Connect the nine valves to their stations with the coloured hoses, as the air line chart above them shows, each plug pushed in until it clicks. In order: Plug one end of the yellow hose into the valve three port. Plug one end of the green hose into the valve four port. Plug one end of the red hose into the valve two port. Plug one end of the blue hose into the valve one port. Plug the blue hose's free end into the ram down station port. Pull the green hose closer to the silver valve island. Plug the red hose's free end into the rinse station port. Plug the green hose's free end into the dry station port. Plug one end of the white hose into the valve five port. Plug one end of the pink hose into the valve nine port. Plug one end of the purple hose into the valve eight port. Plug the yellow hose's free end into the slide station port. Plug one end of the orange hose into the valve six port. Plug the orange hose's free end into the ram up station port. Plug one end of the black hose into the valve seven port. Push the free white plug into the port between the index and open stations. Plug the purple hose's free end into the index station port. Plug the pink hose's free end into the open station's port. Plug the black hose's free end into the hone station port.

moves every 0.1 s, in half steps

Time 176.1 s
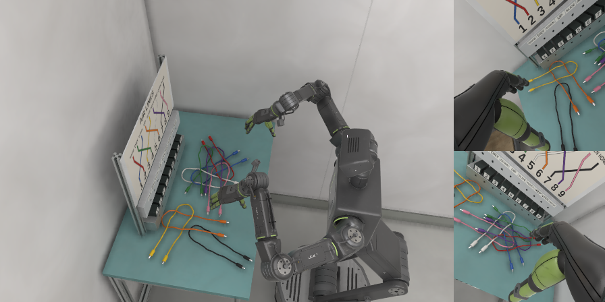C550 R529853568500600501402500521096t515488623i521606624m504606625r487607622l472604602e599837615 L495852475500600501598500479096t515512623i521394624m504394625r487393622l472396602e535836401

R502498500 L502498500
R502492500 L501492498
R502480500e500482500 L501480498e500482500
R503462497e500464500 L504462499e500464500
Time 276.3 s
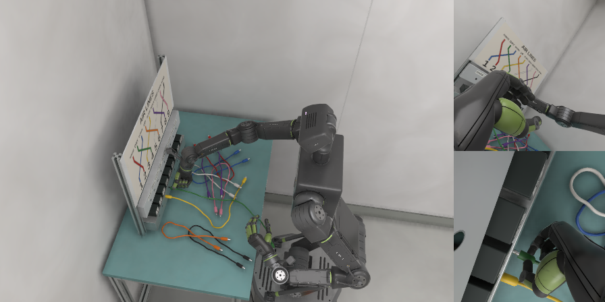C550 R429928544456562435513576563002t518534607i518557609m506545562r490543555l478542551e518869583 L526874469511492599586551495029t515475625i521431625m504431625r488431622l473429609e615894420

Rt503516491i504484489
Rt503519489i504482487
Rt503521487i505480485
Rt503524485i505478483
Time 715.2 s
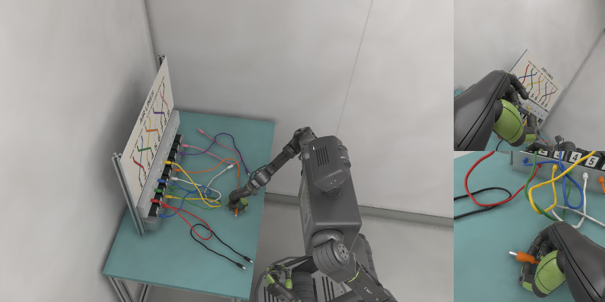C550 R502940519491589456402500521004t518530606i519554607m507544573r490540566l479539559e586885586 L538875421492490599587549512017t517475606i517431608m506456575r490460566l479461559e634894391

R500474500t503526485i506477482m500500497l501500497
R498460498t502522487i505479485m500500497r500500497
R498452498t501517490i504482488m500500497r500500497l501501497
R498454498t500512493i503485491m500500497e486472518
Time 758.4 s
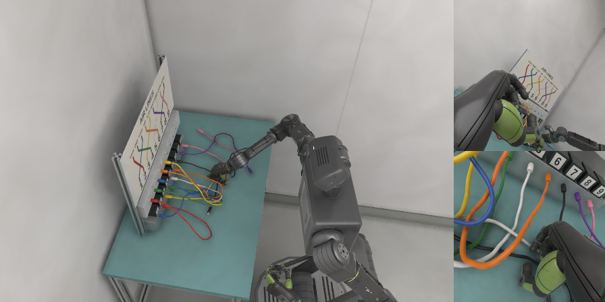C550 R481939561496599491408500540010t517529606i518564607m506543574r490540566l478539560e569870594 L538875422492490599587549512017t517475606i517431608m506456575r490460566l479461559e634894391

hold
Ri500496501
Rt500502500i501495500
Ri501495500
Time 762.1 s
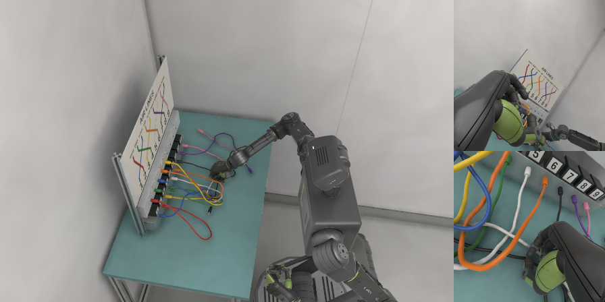C550 R481936561498600491408501540000t517538607i519553608m507545563r490543556l478542551e569868595 L538875422492490599587549512017t517475606i517431608m506456575r490460566l479461559e634894391

R526494498510500484500
R532494496512500480500
R540492496512498476500
R548492496512494470500
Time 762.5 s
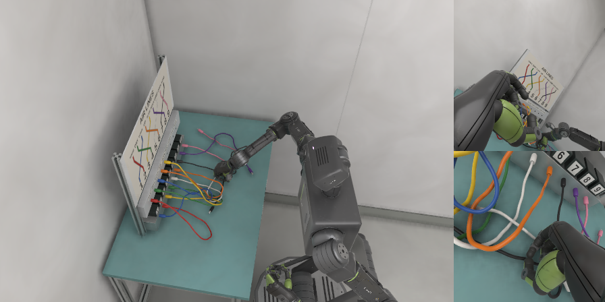C550 R489935561512599499409511540000t517538607i519553608m507545563r490543556l478542551e568867595 L538875422492490599587549512017t517475606i517431608m506456575r490460566l479461559e634894391

R554492496514492466500
R560494494512488466500
R564496490506482466500
R566498487502480468500
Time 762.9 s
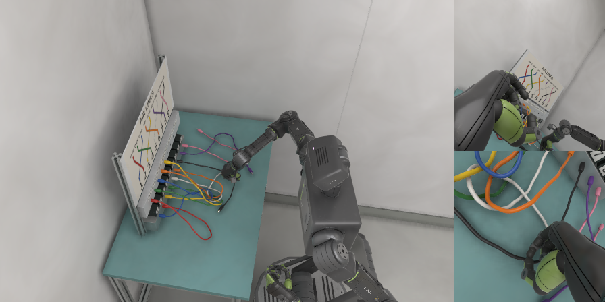C550 R502933561535593508411531533000t517538607i519553608m507545563r490543556l478542551e567865595 L538875422492490599587549512017t517475606i517431608m506456575r490460566l479461559e634894391

R564498486498478472500
R562500486492476476500
R556502486488478480500
R550502488488482486500
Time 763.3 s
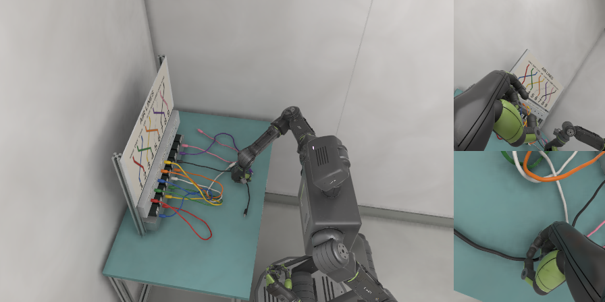C550 R516933558550586511414548516000t517538607i519553608m507545563r490543556l478542551e570860597 L538875422492490599587549512017t517475606i517431608m506456575r490460566l479461559e634894391

R542504490486484490500t501507496
R534506490488488492500
R526506492490492494500
R518504494492494498500
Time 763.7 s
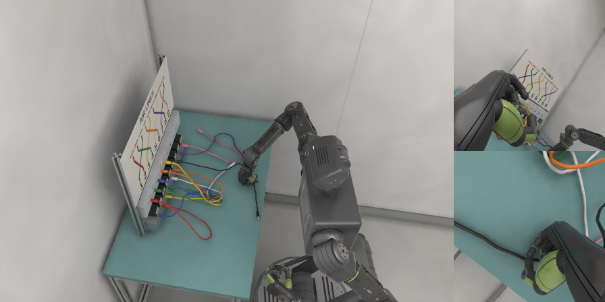C550 R524934556554584509416554504000t517538607i519552608m507545563r490543556l478542551e573855599 L538875422492490599587549512017t517475606i517431608m506456575r490460566l479461559e634894391

R510500496
hold
hold
hold
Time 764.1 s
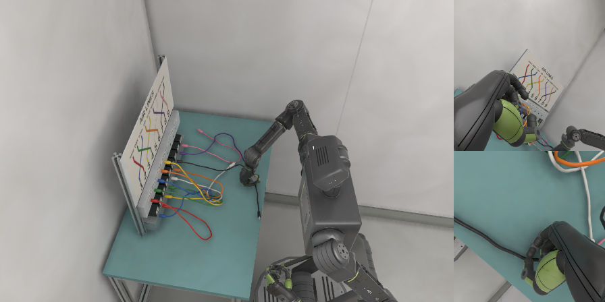C550 R526935556554584508416554501000t517538607i519552608m507545563r490543556l478542551e574853599 L538875422492490599587549512017t517475606i517431608m506456575r490460566l479461559e634894391

hold
hold
R498500500
hold
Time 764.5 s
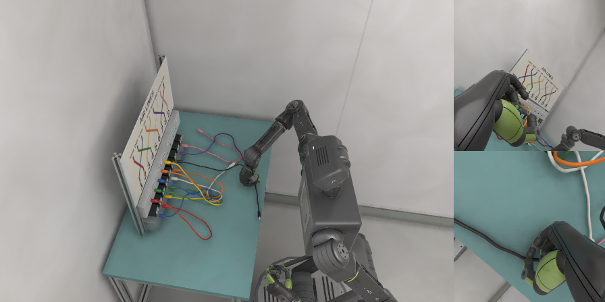C550 R526935556554584508416554501000t517538607i519552608m507545563r490543556l478542551e574853599 L538875422492490599587549512017t517475606i517431608m506456575r490460566l479461559e634894391

R498500498
hold
hold
R492494494502504500500
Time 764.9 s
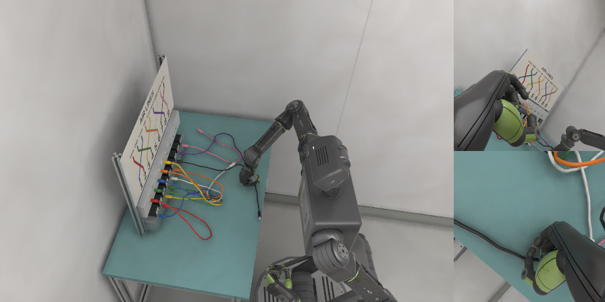C550 R526935556554584508416554502000t517538607i519552608m507545563r490543556l478542551e574854599 L538875422492490599587549512017t517475606i517431608m506456575r490460566l479461559e634894391

R486492486504508502500
R480490480506512504500
R478488474508516506500
R474486466508520510500
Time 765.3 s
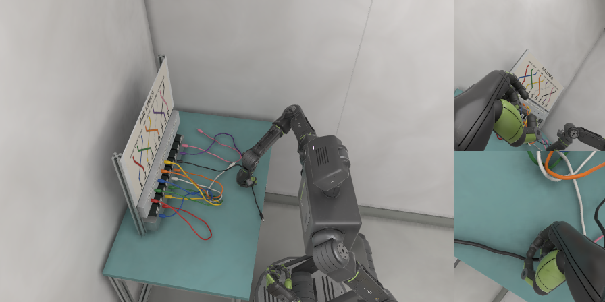C550 R521933551551586506415550513000t517538607i519552608m507545563r490543556l478542551e571859598 L538875422492490599587549512017t517475606i517431608m506456575r490460566l479461559e634894391

R472486460506524512500e472538484
R474490450502526516500
R478494442498528518500
R484500438494526522500
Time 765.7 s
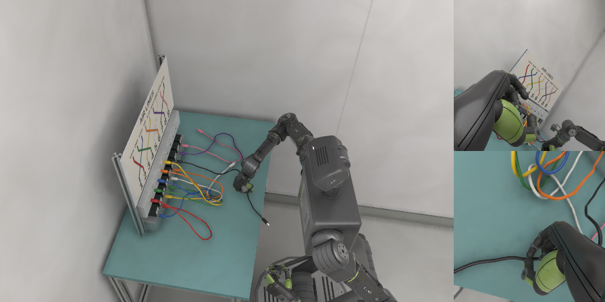C550 R515931539540591497413539531000t517538607i519552608m507545563r490543556l478542551e566868594 L538875422492490599587549512017t517475606i517431608m506456575r490460566l479461559e634894391

R486504438492522526500
R492508444492518524500
R494510450492514524500
R498510456492510522500
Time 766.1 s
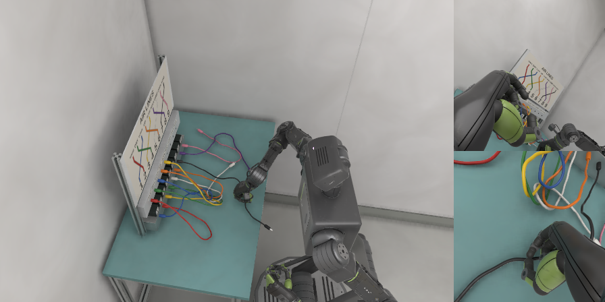C550 R513933527521597488412525540000t517538607i519553608m507545563r490543556l478542551e565878589 L538875422492490599587549512017t517475606i517431608m506456575r490460566l479461559e634894391

R498508464492508518500
R498506474494506514500
R500506480496504510500
R500502488498502506500
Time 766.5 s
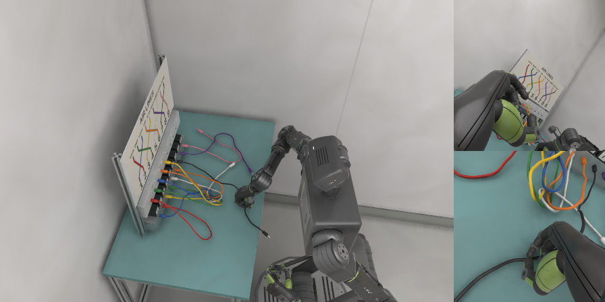C550 R512935522512598483411518542000t517538607i519553608m507545563r490543556l478542551e567882587 L538875422492490599587549512017t517475606i517431608m506456575r490460566l479461559e634894391

hold
hold
hold
hold
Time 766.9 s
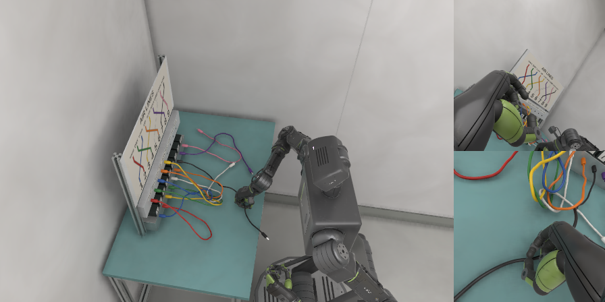C550 R512935521511598483411517542000t517538607i519553608m507545563r490543556l478542551e567883586 L538875422492490599587549512017t517475606i517431608m506456575r490460566l479461559e634894391

hold
R500502502
hold
hold
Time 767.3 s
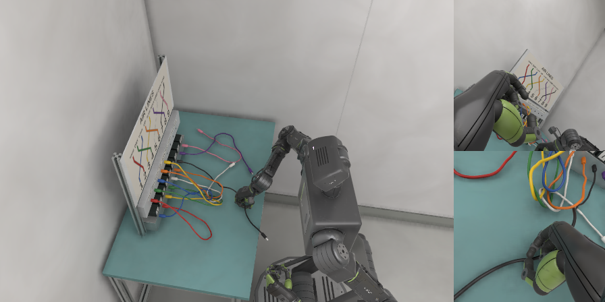C550 R513935522511598483411517542000t517538607i519553608m507545563r490543556l478542551e567883587 L538875422492490599587549512017t517475606i517431608m506456575r490460566l479461559e634894391

hold
hold
hold
R494494502500496498500
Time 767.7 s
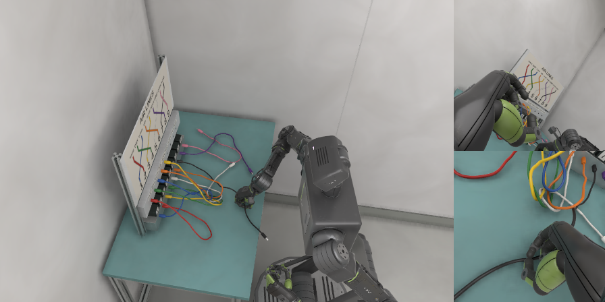C550 R513935522511598483411518542000t517538607i519553608m507545563r490543556l478542551e567883587 L538875422492490599587549512017t517475606i517431608m506456575r490460566l479461559e634894391

R490488506502490498500
R486484510502486498500
R484484512502482498500
R480480514502478500500
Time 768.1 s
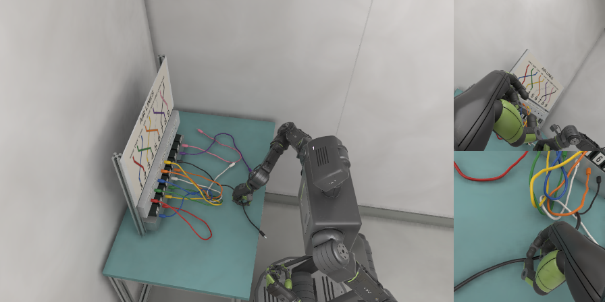C550 R510932524515598486407519531000t517538607i519553608m507545563r490543556l478542551e566879589 L538875422492490599587549512017t517475606i517431608m506456575r490460566l479461559e634894391

R476478518502476500500
R470482524502472500500
R466488528502472502500
R464496530502474504500
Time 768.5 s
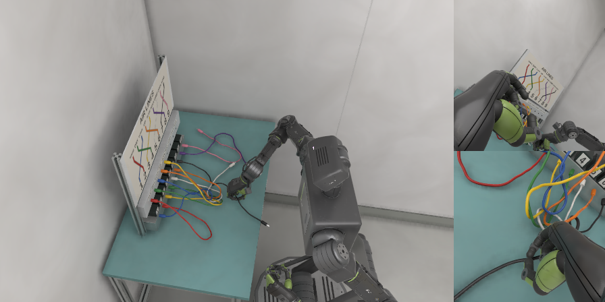C550 R504929529517598491403518514000t517538608i519552608m507545563r490543556l478542551e566871593 L538875422492490599587549512017t517475606i517431608m506456575r490460566l479461559e634894391

R464504528502476504500
R468512526498480504500
R474518522496486502500
R482520514496490502500
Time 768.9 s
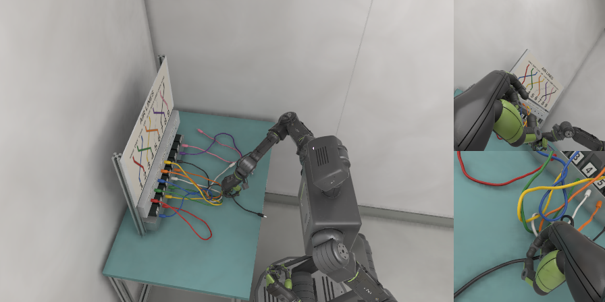C550 R497932536516598492401516498000t517538608i519552608m507545563r490543556l478542551e566867594 L538875422492490599587549512017t517475606i517431608m506456575r490460566l479461559e634894391

R486520510496492502500
R490516508496494502500
R492512504498496502500
R494506502
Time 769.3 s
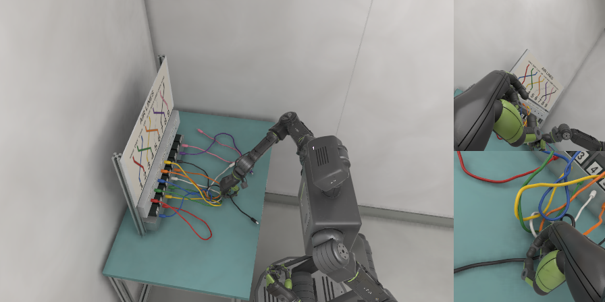C550 R495936537515598491401514493000t517538608i519552608m507545563r490543556l478542551e567867594 L538875422492490599587549512017t517475606i517431608m506456575r490460566l479461559e634894391

hold
R498498500500500500500
hold
hold
R500500504
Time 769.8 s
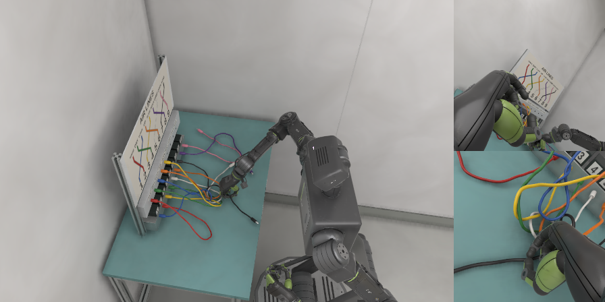C550 R495936537515598491401514493000t517538608i519552608m507545563r490543556l478542551e567867594 L538875422492490599587549512017t517475606i517431608m506456575r490460566l479461559e634894391

R500500510500500502500
R502502516498500504500
R502502520498500504500
R502504524500500504500
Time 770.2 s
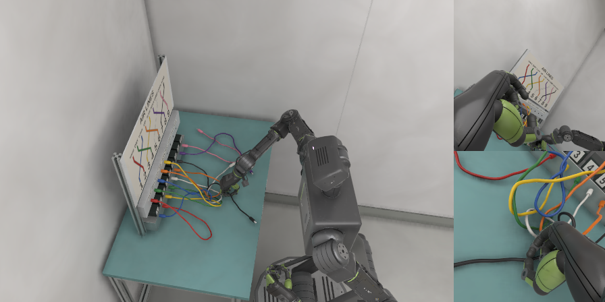C550 R496936541512599490401512493000t517538608i519552608m507545563r490543556l478542551e569864596 L538875422492490599587549512017t517475606i517431608m506456575r490460566l479461559e634894391

R502504524500500504500
R504504522500500504500
R502502520500500504500
R502502516500500504500
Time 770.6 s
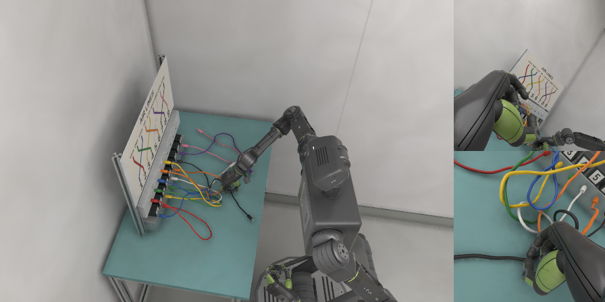C550 R496937546509599490401509493000t517538608i519552608m507545563r490543556l478542551e572860598 L538875422492490599587549512017t517475606i517431608m506456575r490460566l479461559e634894391

R502502512
hold
hold
hold
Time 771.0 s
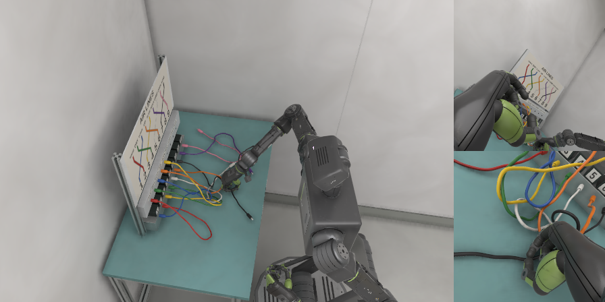C550 R497938548508599490401507493000t517538608i519552608m507545563r490543556l478542551e573859598 L538875422492490599587549512017t517475606i517431608m506456575r490460566l479461559e634894391

hold
hold
R498498496
hold
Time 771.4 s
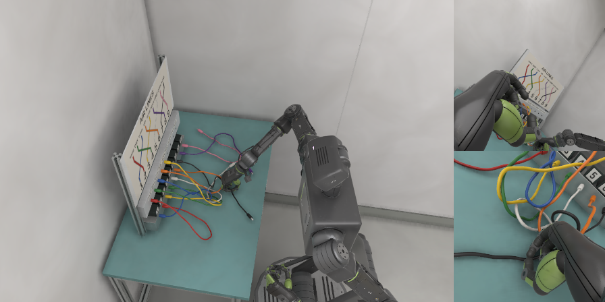C550 R497938547508599490401508493000t517538608i519552608m507545563r490543556l478542551e572859598 L538875422492490599587549512017t517475606i517431608m506456575r490460566l479461559e634894391

hold
hold
Rt501505496i501496497m500500501l500500501
Rt500497500i499505499m500499505r500498503l501499503
Rt500488499i498515500m499499510r500499505l501498507
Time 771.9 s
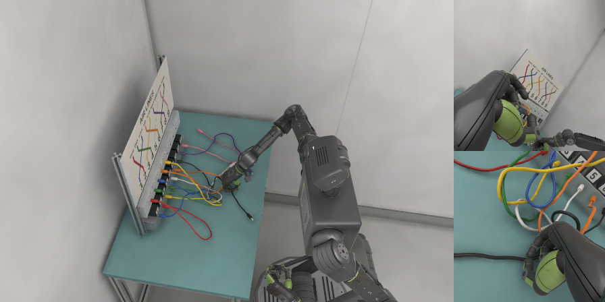C550 R496938547508599490401507493000t517537607i519552608m507545563r490543556l478542551e572859598 L538875422492490599587549512017t517475606i517431608m506456575r490460566l479461559e634894391

Rt500486499i498518500r500498506l500498505
Rt499488499r500499505l500499503
Ri499507500m500500502l500500502
Rt500498500m500500502r500500502
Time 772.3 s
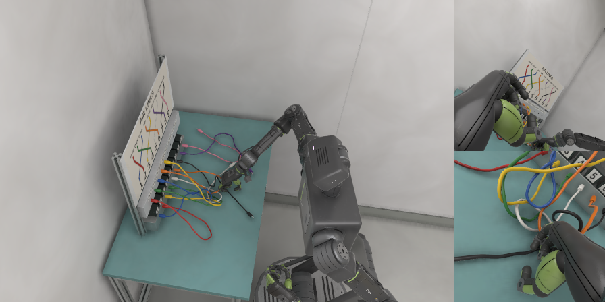C550 R496938547508599490401507493019t517523606i517570608m506544573r490540563l478539557e572859598 L538875422492490599587549512017t517475606i517431608m506456575r490460566l479461559e634894391

Ri499502500r500500502l500500502
Rr500500503
Ri500502500r500500502
Rl501500501
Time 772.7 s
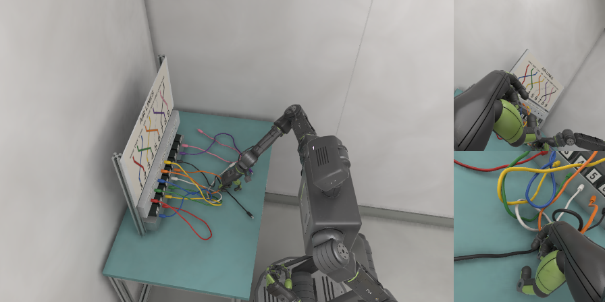C550 R496938547508599490401507493020t517523606i517572607m506544574r490540566l478539559e572859598 L538875422492490599587549512017t517475606i517431608m506456575r490460566l479461559e634894391

Ri500501500
R498494500
R500486500
R500476498i500499500
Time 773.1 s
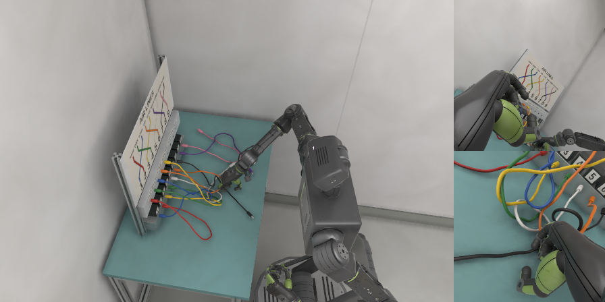C550 R497936548508599490401507493020t517523606i517573607m506544574r490540566l479539560e573858598 L538875422492490599587549512017t517475606i517431608m506456575r490460566l479461559e634894391

R498468498
R498462502498500498500
R498456508494500496500
R498454516490500494500
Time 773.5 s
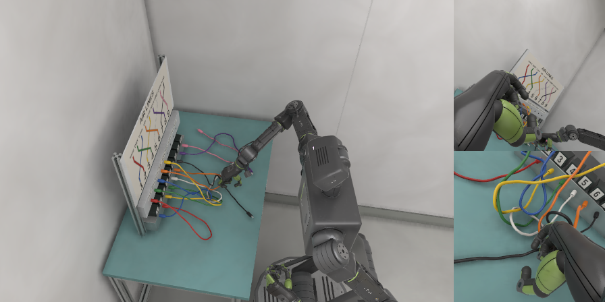C550 R496928548509599488401508493020t517523606i517571607m506544574r490540566l479539560e573853599 L538875422492490599587549512017t517475606i517431608m506456575r490460566l479461559e634894391

R498458524488502490500
R496464526488502490500
R496470522488500490500
R496476520490500492500
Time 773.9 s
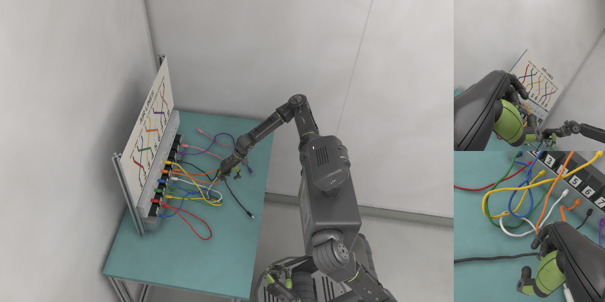C550 R496921553515597480401514493020t517523606i517571607m506544574r490540566l479539560e575845600 L538875422492490599587549512017t517475606i517431608m506456575r490460566l479461559e634894391

R496480514492502494500
R498486508494502496500
hold
hold
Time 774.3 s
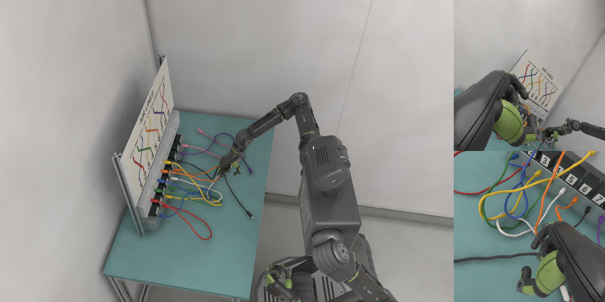C550 R496918556518595475402517493020t517523606i517571607m506544574r490540566l479539560e576843601 L538875422492490599587549512017t517475606i517431608m506456575r490460566l479461559e634894391

hold
hold
R500496498500500494500t500502500i500498500
R502494496500500488500t500508498i501492497m500500498r500500498l500500498
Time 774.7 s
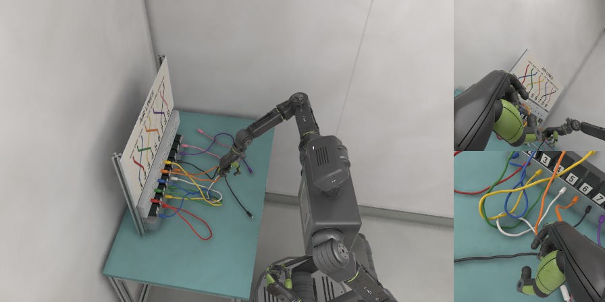C550 R496918556520595475402519493019t517523606i517571607m506544574r490540566l479539560e576843601 L538875422492490599587549512017t517475606i517431608m506456575r490460566l479461559e634894391

R504494494500500482500t500503499i500497499m501500500r500500499l500500499
R506494492502498478500t501509497i502492497m500500498r500500498l500500498
R508492490500496472500t500497501i499503502m500500501r500500501l500500501
R510490490498494468500
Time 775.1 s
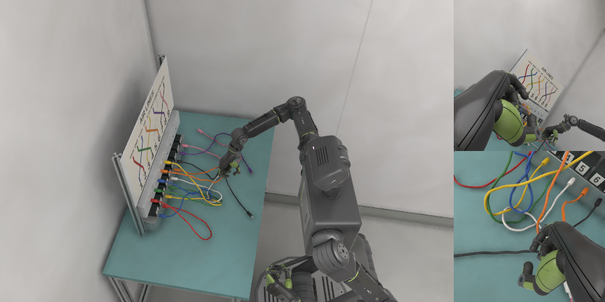C550 R499916554535590475406534492009t517530604i518564605m506543573r490540565l479539558e572850600 L538875422492490599587549512017t517475606i517431608m506456575r490460566l479461559e634894391

R512486488498492462500
R518480482500488458500
R524466476506486460500e444532480
R528454474514486466500
